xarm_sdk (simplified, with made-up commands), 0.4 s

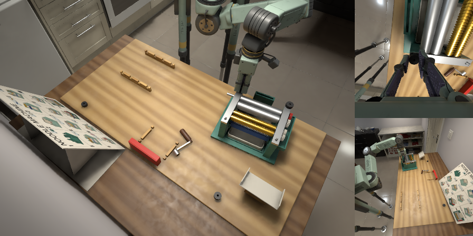R 619 131 161, 0 0 -100, 97 -26 0, 23. Base. Camera 1196 -12 795, -54 -9 -83, -12 99 -3
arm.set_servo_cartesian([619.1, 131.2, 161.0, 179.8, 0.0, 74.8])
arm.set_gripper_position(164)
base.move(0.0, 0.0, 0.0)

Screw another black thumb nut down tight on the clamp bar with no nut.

arm.set_servo_cartesian([619.1, 131.1, 161.0, 179.9, -0.1, 18.8])
arm.set_gripper_position(105)
base.move(-0.1, 0.1, 0.0)
